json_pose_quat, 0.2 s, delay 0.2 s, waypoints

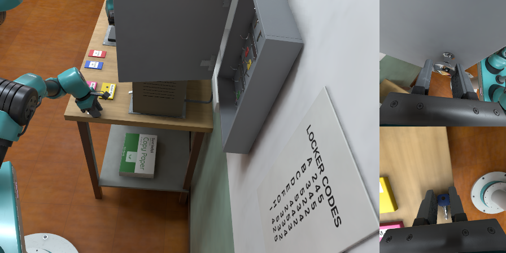R 515 339 19, 36 -16 -92, -42 -91 0, 23. L 615 136 524, -1 -84 -55, -100 2 0, 36. Camera 400 -579 1048, 35 53 -77, 90 -41 13
{"right": {"position": [0.515, 0.339, 0.019], "rotation": [0.043, 0.957, -0.210, 0.196], "gripper": 0.023}, "left": {"position": [0.615, 0.136, 0.524], "rotation": [0.339, 0.616, -0.627, 0.335], "gripper": 0.036}}

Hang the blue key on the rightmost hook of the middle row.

{"right": {"position": [0.515, 0.339, 0.025], "rotation": [0.040, 0.958, -0.207, 0.193], "gripper": 0.000}, "left": {"gripper": 0.000}}
